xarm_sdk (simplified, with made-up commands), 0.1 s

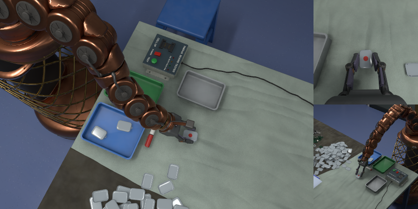R 757 -96 30, 68 12 -72, 18 -98 0, 37. Camera 722 -302 910, -13 28 -95, 92 40 -1
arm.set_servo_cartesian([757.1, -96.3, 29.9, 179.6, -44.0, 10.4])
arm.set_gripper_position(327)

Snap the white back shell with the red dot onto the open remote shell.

arm.set_servo_cartesian([757.2, -96.6, 29.3, 179.6, -44.0, 10.4])
arm.set_gripper_position(262)
